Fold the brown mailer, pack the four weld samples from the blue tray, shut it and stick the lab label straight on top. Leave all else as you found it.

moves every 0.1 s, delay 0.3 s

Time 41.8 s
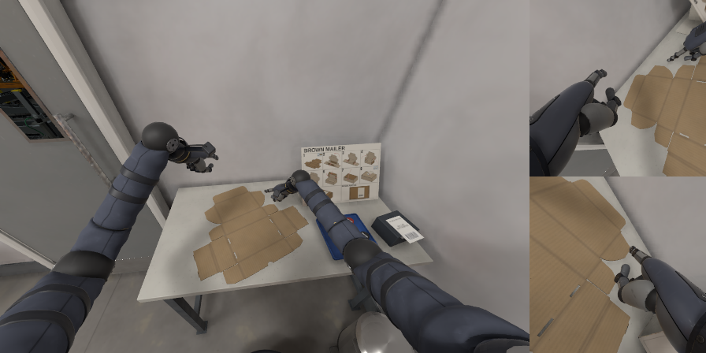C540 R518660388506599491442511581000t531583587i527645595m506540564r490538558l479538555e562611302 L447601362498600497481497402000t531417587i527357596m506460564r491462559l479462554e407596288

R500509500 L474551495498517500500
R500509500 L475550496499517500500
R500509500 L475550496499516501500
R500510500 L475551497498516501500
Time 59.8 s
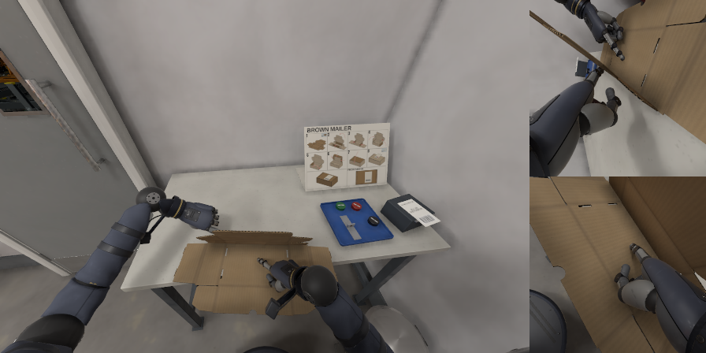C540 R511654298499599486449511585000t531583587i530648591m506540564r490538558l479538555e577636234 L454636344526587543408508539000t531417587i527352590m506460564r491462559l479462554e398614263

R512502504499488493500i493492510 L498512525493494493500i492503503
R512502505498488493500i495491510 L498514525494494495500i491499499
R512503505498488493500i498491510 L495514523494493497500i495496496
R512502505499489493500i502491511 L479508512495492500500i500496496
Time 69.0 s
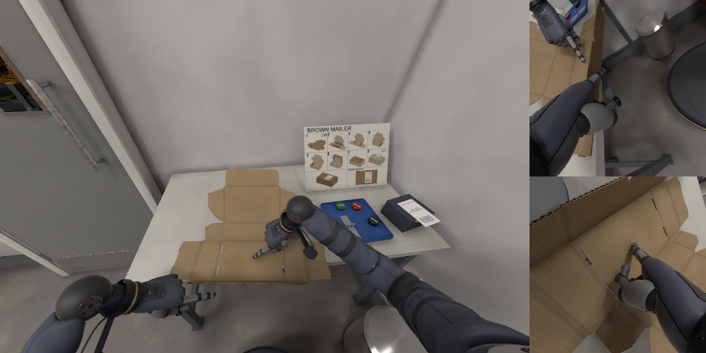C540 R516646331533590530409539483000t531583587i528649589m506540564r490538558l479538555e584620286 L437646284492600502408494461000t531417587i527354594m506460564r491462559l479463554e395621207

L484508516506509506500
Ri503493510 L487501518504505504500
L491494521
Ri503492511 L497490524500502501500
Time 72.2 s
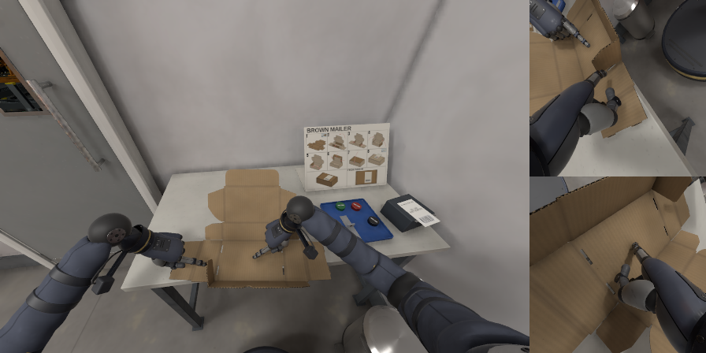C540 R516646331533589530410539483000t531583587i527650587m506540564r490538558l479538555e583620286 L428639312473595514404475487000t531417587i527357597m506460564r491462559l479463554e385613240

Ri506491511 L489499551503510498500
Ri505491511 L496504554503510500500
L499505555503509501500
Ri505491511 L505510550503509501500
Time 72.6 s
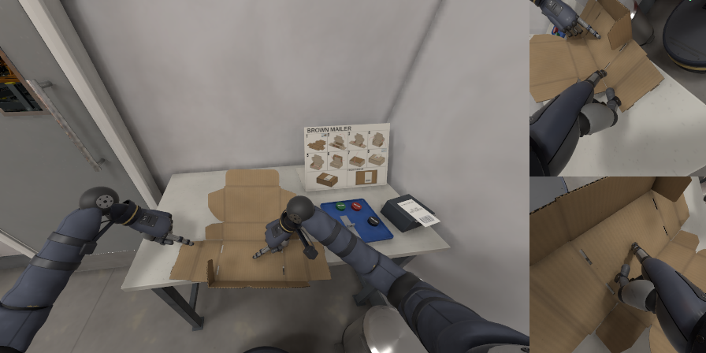C540 R516646331533589530409539483000t531583587i528650588m506540564r490538558l479538555e584620286 L416634331484597520401483502000t531417587i527357597m506460564r491462559l479463554e384608252

Ri504491511 L513519540503509501500
L521528525502508501500
L527534508501507501500
L525524495503507501500
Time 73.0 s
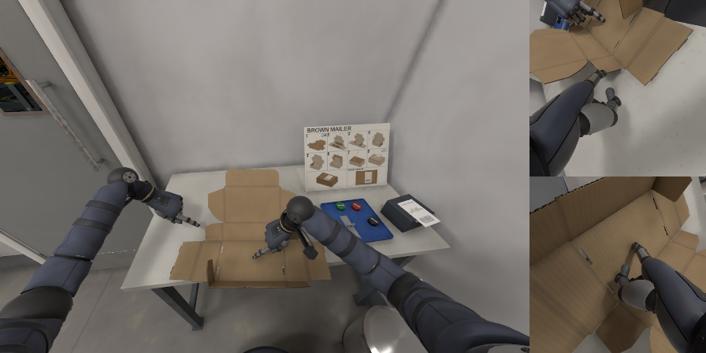C540 R516646331533589530409539483000t531583587i528650587m506540564r490538558l479538555e584620285 L416638353487596525403483516000t531417587i527357597m506460564r491462559l479463554e393603271

L514501487507508502500
Ri504491511 L507484483509508504500
Ri503491511 L506479481509506505500
L508479479507500505500i500499499e489507480
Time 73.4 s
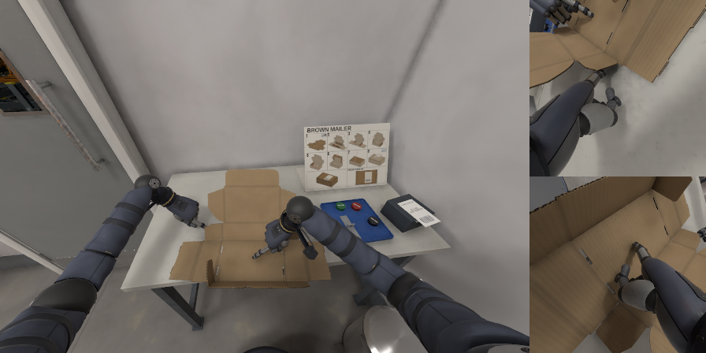C540 R516646331533590530409539483000t531583587i528650587m506540564r490538558l479538555e583620285 L426648356489595530405480526000t531417587i527357597m506460564r491462559l479463554e400606276

Ri503493510 L511481476505493506500
Ri504493509 L512485476502487505500i501498498
Ri504494509 L511491479499484504500
Ri504492510 L510495482497483502500
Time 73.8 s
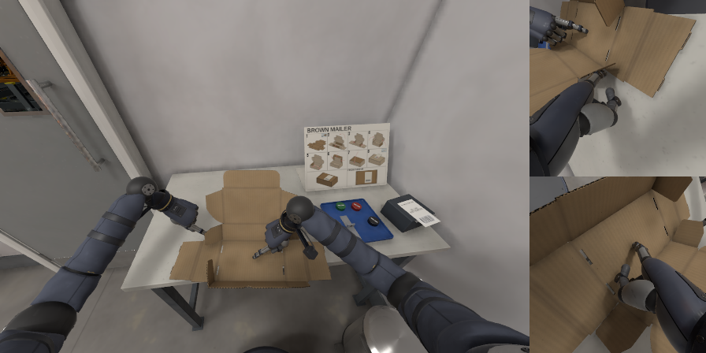C540 R516646331533589530410539483000t531583587i528650587m506540564r490538558l479538555e584620285 L429639347483589542408470527000t531417587i526357597m506460564r491462559l479463554e395609267

Ri504492511 L511498484496482500500i501498498
Ri505492511 L513500485496482499500i500498497
Ri505491511 L515502487496483498500i499497495
L517504489497483497500i499496495
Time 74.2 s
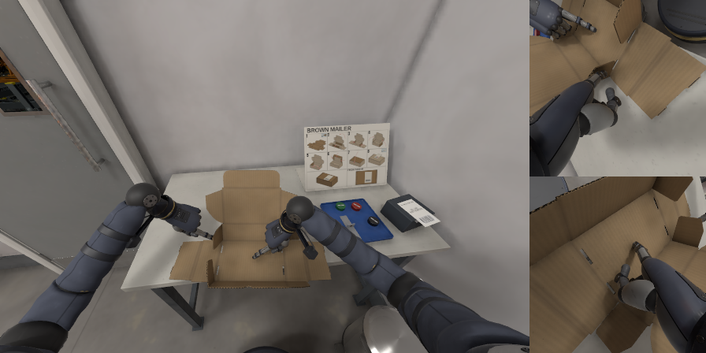C540 R516646331533589530410539483000t531583587i527651586m506540564r490538558l479538555e584620285 L433635338468588535407465504000t531417587i527357597m506460564r491462559l479463554e393612262

L519507492498482496500i499496495
Ri505492510 L520509496500483496500
Ri506494509 L521512501501485497500i500497495
Ri506495508 L512507502i501497495
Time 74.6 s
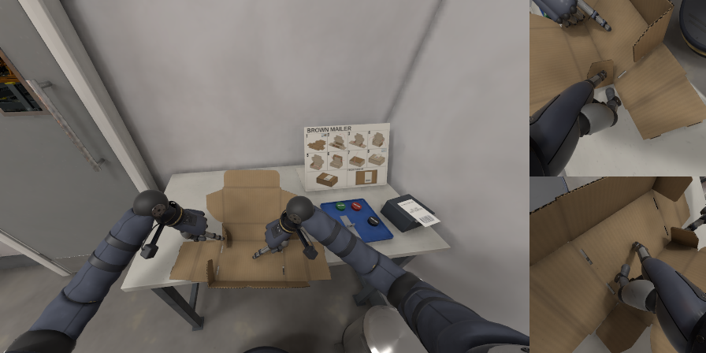C540 R516646331533589530410539483000t531583587i528650586m506540564r490538558l479538555e584620285 L439636332464591522407468481000t531417587i526355596m506460564r491462559l479463554e396615260

L494497499499504501500i502497495
Ri505492511 L479491498499510501500i503497495
L473493499499509500500i503497495e485492495
L471498501498506498500i502497495
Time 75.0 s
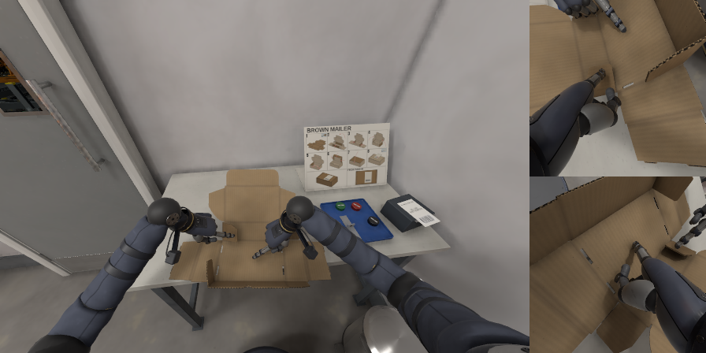C540 R516646331533589530410539483000t531583587i528652585m506540564r490538558l479538555e583620285 L445639331464592517410471466000t531417587i526353593m506460564r491462559l479463554e401620258

Ri505492511 L470502502498504497500i499499498
L471504495501501495500i498501501
L473506481505496491500
Ri504492511 L474506470508493488500
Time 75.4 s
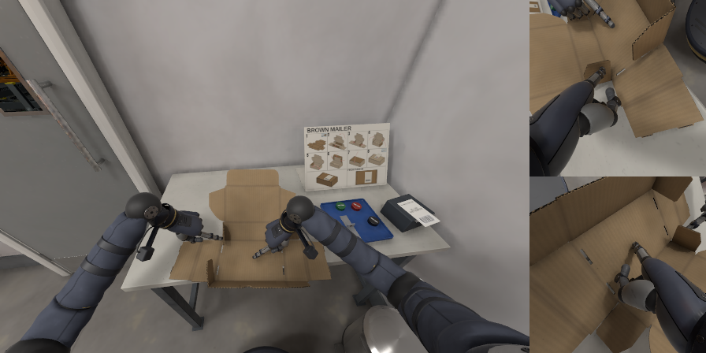C540 R516646331533589530410539483000t531583587i528651586m506540564r490538558l479538555e584620286 L434637331467593519407472478000t531417587i529352591m506460564r491462559l479463554e395616257

Ri504492511 L475506467509493487500e486502434
Ri504492511 L476508467510493488500i500498497e494501431
Ri504492511 L477512465510492489500e502500428
L478516460510492490500e513499425
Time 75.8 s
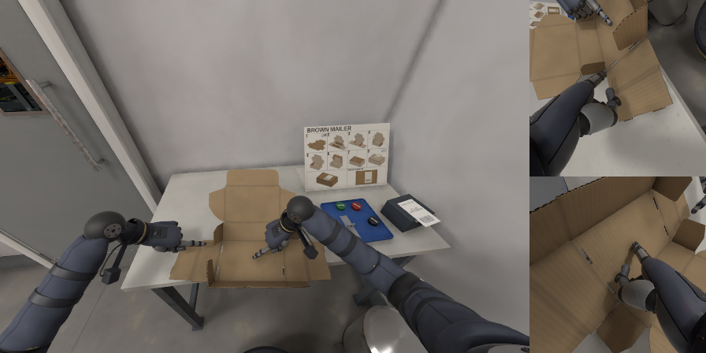C540 R516646331533589530410539483000t531583587i528651587m506540564r490538558l479538555e584620286 L422639322480595525405488471000t531417587i527355596m506460564r491462559l479463554e387616240

L478520455511492491500e526500424
L479523453511492491500e538500427
L479525453511492492500e545499436
Ri504492511 L484520464508493495500
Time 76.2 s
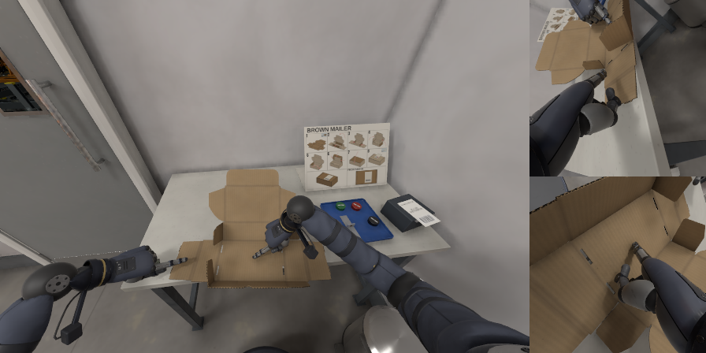C540 R516646331533590530410539483000t531583587i528651587m506540564r490538558l479538555e584620285 L414643308491593537408506461000t531417587i527355596m506460564r491462559l479463554e388616208

L493511483
hold
hold
L500500501500500500500
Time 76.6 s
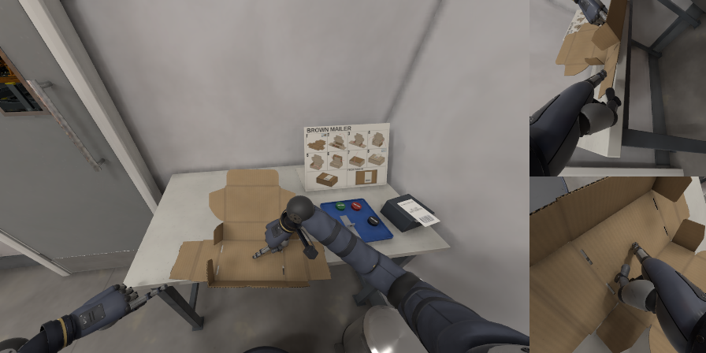C539 R516646331533589530410539483000t531583587i527650588m506540564r490538558l479538555e583620286 L405652289496586551415524453000t531417587i527355596m506460564r491462559l479463554e404615182

L500500500
Ri505492511
hold
hold
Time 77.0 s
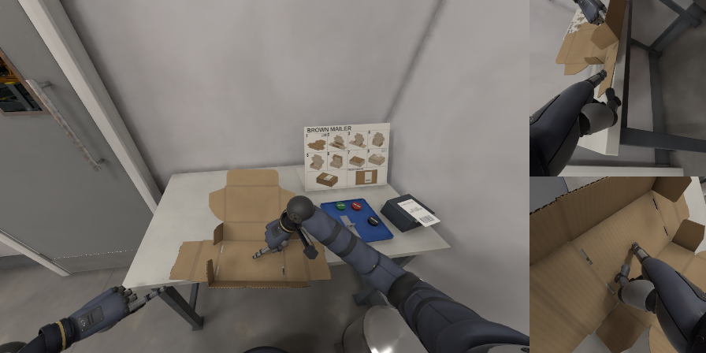C540 R516646331533590530410539483000t531583587i527650588m506540564r490538558l479538555e584620286 L405653289496586551415524453000t531417587i527355596m506460564r491462559l479463554e406615181

L501500501
hold
L501500501
hold
Ri506491511
hold
L500498501499500500500
Ri505491511 L501487502494501501500
L501475503489501503500
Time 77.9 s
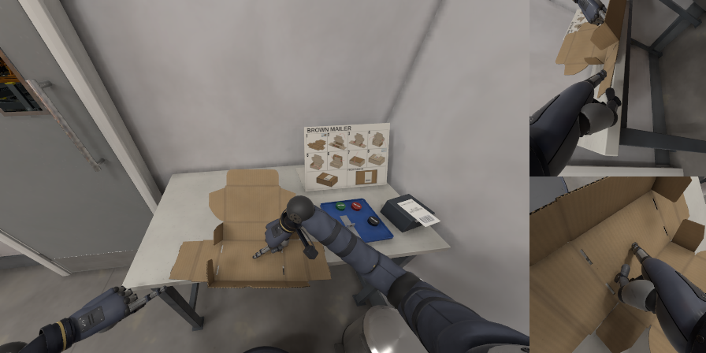C540 R516646331533590530409539483000t531583587i528650588m506540564r490538558l479538555e584620286 L405653289496586551415524453000t531417587i527355596m506460564r491462559l479463554e406615181

L501474505485501504500
Ri504491511 L502480506483501504500
L503483509483501504500
L503485512483501504500
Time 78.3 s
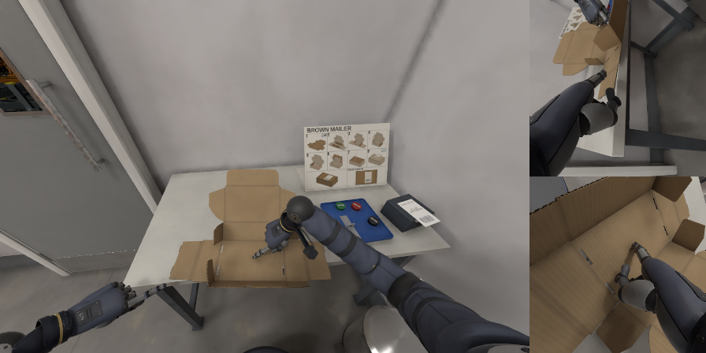C540 R516646331533589530409539483000t531583587i528650587m506540564r490538558l479538555e584620286 L405647289495590544414518452000t531417587i527355596m506460564r491462559l479463554e399612183

L504487521484501504500
Ri503491511 L505490531486501505500
L506495541490500505500e481493562
L507499547495500504500e498508560
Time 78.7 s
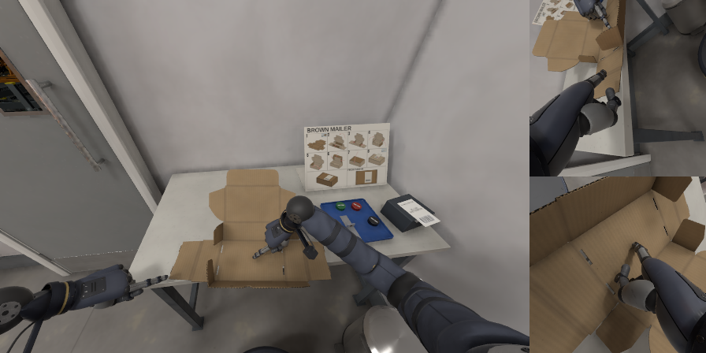C540 R516646331533589530410539483000t531583587i528650587m506540564r490538558l479538555e584620286 L406640292489597520413500451000t531417587i527355596m506460564r491462559l479463554e382605196

Ri504492510 L509501550498500503500e509516557
Ri504493509 L509501550498500503500e515517556
Ri504494509 L509502550498500503500
Ri504494508 L508506548499500504500
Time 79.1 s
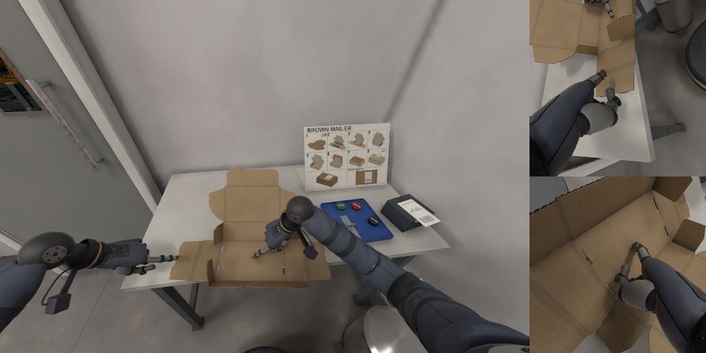C540 R516646331533589530410539483000t531583587i527650587m506540564r490538558l479538555e584620285 L408638307482598504413486452000t531417587i527355595m506460564r491462559l479463554e374601223

L506520535499500503500
Ri504492511 L504532520
Ri504492511 L502527508
R502505499 L501516501
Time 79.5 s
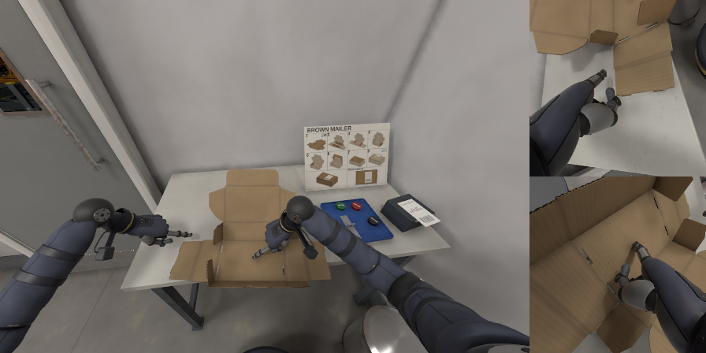C540 R516646331533589530410539483000t531583587i528651586m506540564r490538558l479538555e583620285 L411639328477597500414480453000t531417587i527355595m506460564r491462559l479463554e381607247

Ri505492511 L500510499
Ri505491511 L500508498
L500505494i500497496
L500503489500500501500i501497495
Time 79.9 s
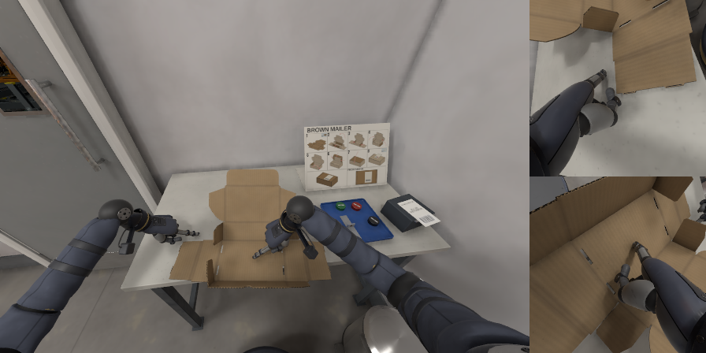C540 R516646331533589530410539483000t531583587i528651586m506540564r490538558l479538555e584620286 L413649334476597500414479453000t531417587i527355595m506460564r491462559l479463554e385610250

Ri505492510 L500502486500498501500i503497495
Ri505494509 L499501485499496501500i505497495
Ri505495508 L499501485499496501500i506497495
L499501486500495500500
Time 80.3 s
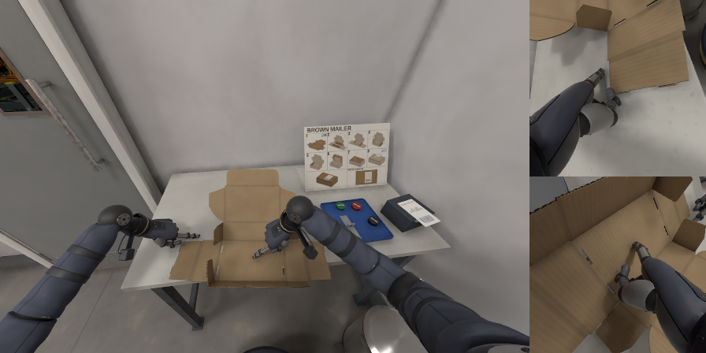C540 R516646331533589530410539483000t531583587i528650586m506540564r490538558l479538555e583620286 L412651331476597500415479452000t531417587i526352591m506460564r491462559l479463554e384611247

Ri504492511 L500501485500495500500i504502503
L499500486499496501500i500506509
Ri503492511 L500500492i496507511
Ri503492511 L500500498500499500500i494508511
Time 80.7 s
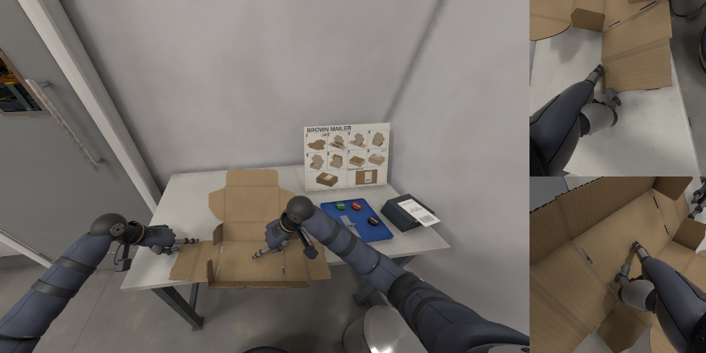C540 R516646331533589530410539483000t531583587i528652585m506540564r490538558l479538555e583620285 L412651325476597499417479448000t531417587i529349586m506460564r491462559l479463554e382610240

Ri503492511 L499494502i493508510
L498487504499500501500i493508510
L498483506i495509510
L500483503500500500500i502502502
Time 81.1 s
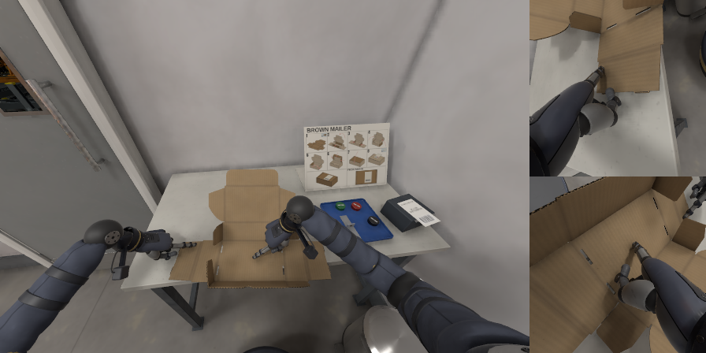C540 R516646331533589530410539483000t531583587i528651586m506540564r490538558l479538555e583620286 L412651321476597498420480443000t531417587i528351590m506460564r491462559l479463554e380610236

L501489486503500499500i504498497
L500497467506500497500i505495495e489492456
L500501458508501497500e489488443
L501502458509501497500i501499499
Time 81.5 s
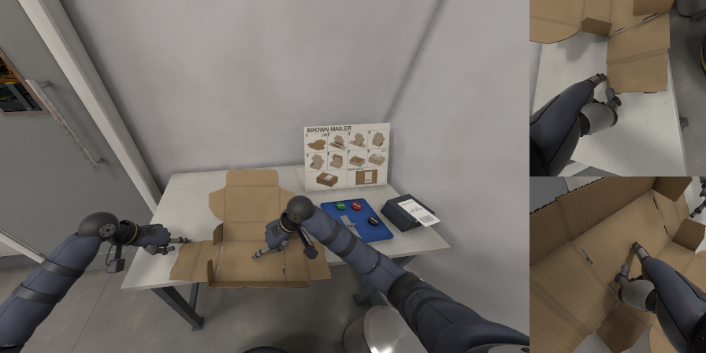C540 R516646331533589530410539483000t531583587i528651587m506540564r490538558l479538555e583620285 L412644322476597498420479443000t531417587i522361602m506460564r491462559l479463554e379608238

Ri503492511 L502502460508501496500i500499499
L502502460507501496500e502483443
L502503460508501497500i500500499e513490441
Ri504492511 L501503459508501497500i500499499e523495439
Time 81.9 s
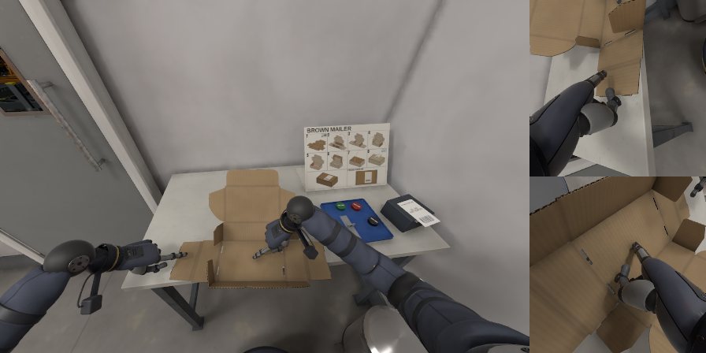C540 R516646331533589530410539483000t531583587i527651587m506540564r490538558l479538555e584620286 L412644306480598509419489442000t531417587i527357597m506460564r491462559l479463554e375603217

L501503459507501497500i501500500
L501502462506500497500i500501501
L500502477504500498500i500501500
Li500501500
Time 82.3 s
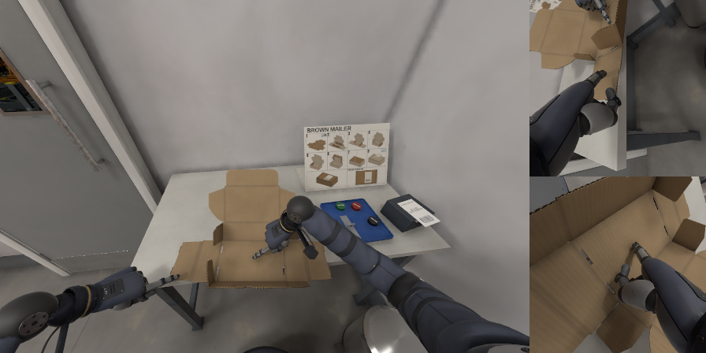C540 R516646331533589530410539483000t531583587i527651587m506540564r490538558l479538555e584620286 L413644289486596522418501443000t531417587i526356596m506460564r491462559l479463554e380597191

L499501501
Ri505492511 L500501501
hold
Le515517499
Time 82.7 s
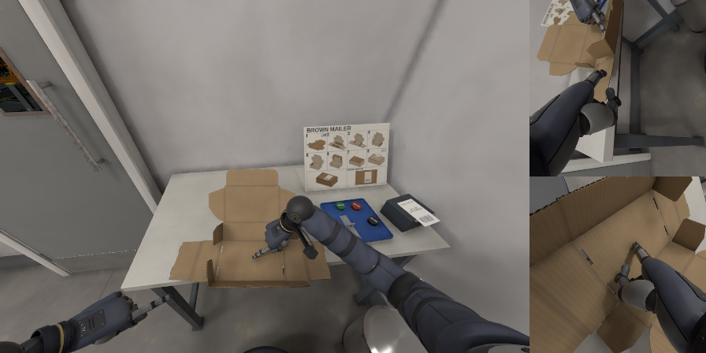C539 R516646331533589530410539483000t531583587i527651587m506540564r490538558l479538555e583620286 L413645279489595529418508443000t531417587i527357596m506460564r491462559l479463554e389595176

Ri504492511 Le529533499
L500500501e536539502
Ri503492511 Le537538506
Le537537510
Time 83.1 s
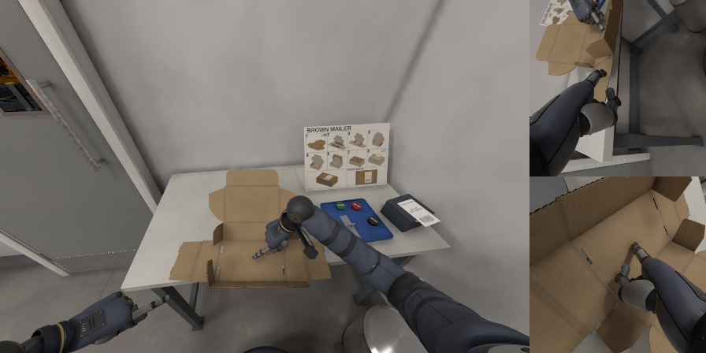C540 R516646331533589530410539483000t531583587i528650587m506540564r490538558l479538555e584620286 L413645279489595528418507443000t531417587i527357596m506460564r491462559l479463554e392598176

Le538535514
Ri503492511 Le538532518
Le538529522
Le538527525
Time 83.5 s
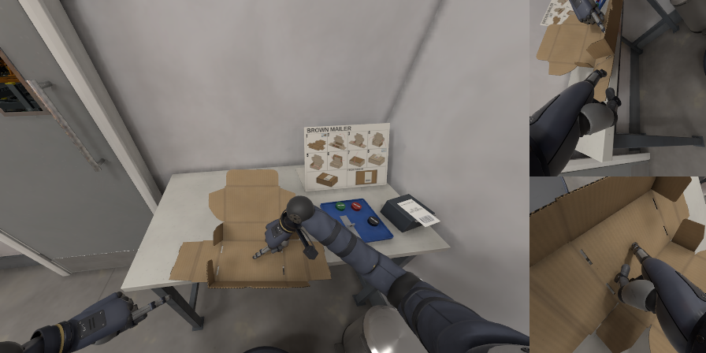C540 R516646331533590530410539483000t531583587i528650588m506540564r490538558l479538555e583620286 L413645279489595529418508443000t531417587i527357596m506460564r491462559l479463554e408614178

L500500501e537525528
Le528518524
Ri504492511
hold
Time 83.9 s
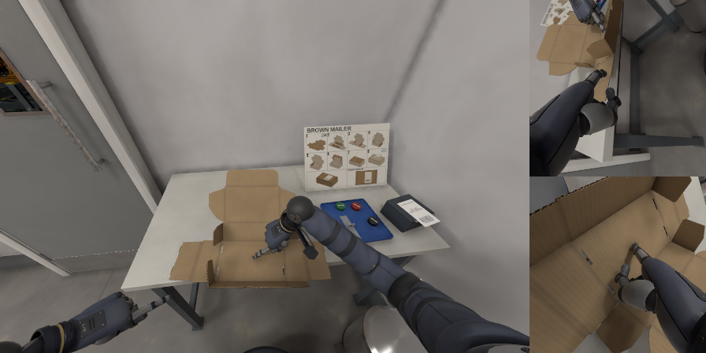C540 R516646331533590530410539483000t531583587i527650588m506540564r490538558l479538555e584620286 L413645279489595529418508443000t531417587i527357596m506460564r491462559l479463554e425628187

hold
hold
L500499503499500500500
Ri505492511 L494492514494503501500e463498515
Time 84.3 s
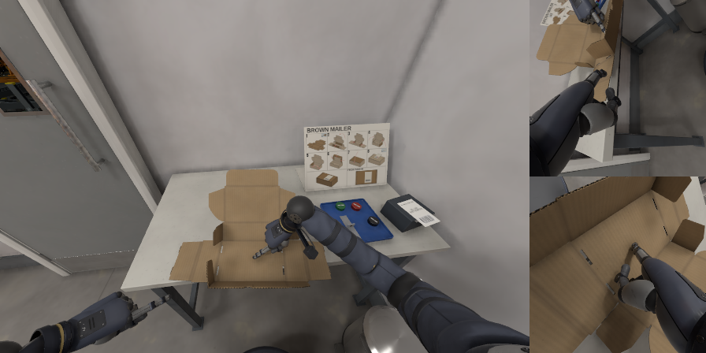C540 R516646331533590530409539483000t531583587i527650588m506540564r490538558l479538555e583620285 L413645279489595529418508443000t531417587i527357596m506460564r491462559l479463554e432632193

L488485526488505502500e428491529
L485483536486506503500e413479539
L488485540486505503500e425475548
L495491542490503503500
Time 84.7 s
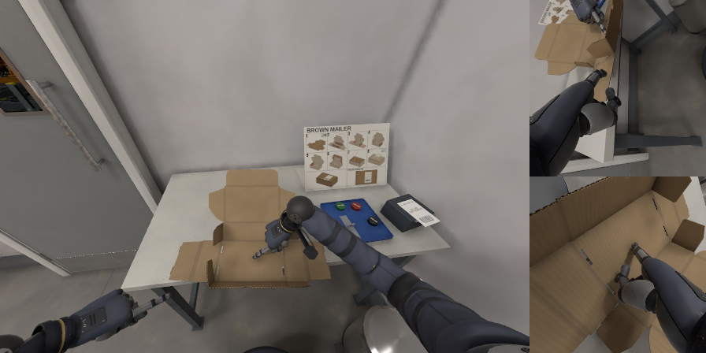C539 R516646331533590530409539483000t531583587i527650588m506540564r490538558l479538555e583620286 L412643281489596525417505444000t531417587i527357596m506460564r491462559l479463554e425632196

L502497544495501503500
Ri503492511 L506500544497501503500
L506501545498500503500
Ri502492511 L507502545499500503500e503498546
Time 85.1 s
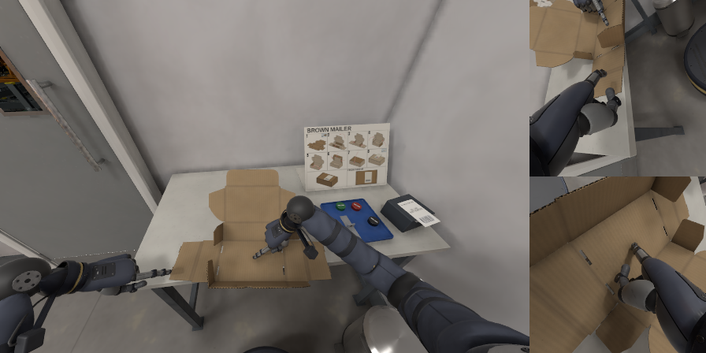C540 R516646331533590530409539483000t531583587i528650588m506540564r490538558l479538555e584620285 L408638296485599507413490451000t531417587i527357596m506460564r491462559l479463554e395623215

L508502545499500503500e508498545
L509503545499500503500e510496544
L508507542499500503500e510495539
L506521530499501502500e511500522
